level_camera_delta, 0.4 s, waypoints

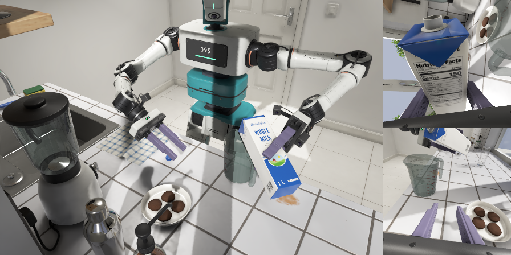R -59 595 712, 73 49 -48, -55 0 -84, 45. L 184 494 545, -70 16 -69, -8 95 31, 67. Camera 693, -1 57 82, 100 2 0

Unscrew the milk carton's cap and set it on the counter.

R500500501 L501492497481499495494
